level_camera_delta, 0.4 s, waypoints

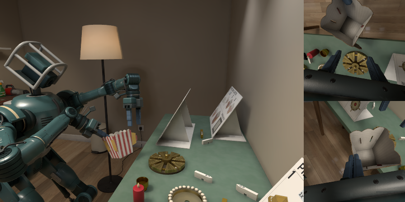R -224 380 890, 72 63 28, 65 -46 -60, 1. L -88 309 891, 3 97 -23, 44 19 88, 66. Base. Camera 1291, 0 22 98, 100 1 0

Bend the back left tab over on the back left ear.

R500500500500500500499 L501527494501500501500
